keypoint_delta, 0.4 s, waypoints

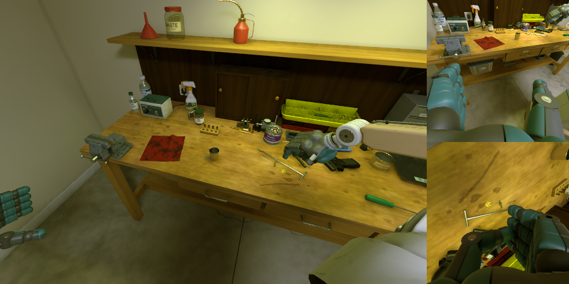R 379 560 565, -22 85 48, -64 -49 59, 0, tips 0 18 159, 43 32 184, 14 32 184, -14 32 184, -43 32 184. L -588 545 275, 59 41 69, 78 -8 -62, 156, tips 0 97 180, 43 -93 183, 14 -93 183, -14 -93 183, -43 -93 183. Camera 694, 0 65 76, 100 0 0

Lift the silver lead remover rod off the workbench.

R565513472483511458484514461t500500500i500500500m500500500r500500500l500500500 L500500500500500500500500500
